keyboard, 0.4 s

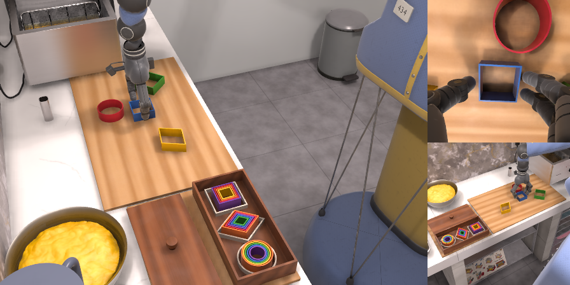R -214 910 1193, 0 100 3, -32 -3 95, 73, tips 0 -49 177, 15 47 178, -15 47 178. Base. Camera 958, 0 67 75, 100 0 0

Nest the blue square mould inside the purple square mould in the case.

> f1 x7 thumb 0 5 0 index 0 -5 0 middle 0 -5 0
